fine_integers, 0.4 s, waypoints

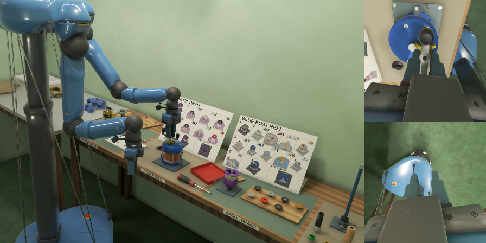R 317 -378 130, 0 0 -100, -35 -94 0, 24. L 532 -111 177, 0 0 -100, -84 -54 0, 21. Base. Camera 210 -1619 862, 23 90 -36, 97 -21 8
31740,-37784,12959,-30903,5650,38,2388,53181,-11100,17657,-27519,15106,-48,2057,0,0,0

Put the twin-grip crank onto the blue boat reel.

31744,-37797,12951,-30905,5650,43,2388,53341,-11068,16645,-27520,15102,-37,30,-3,5,0
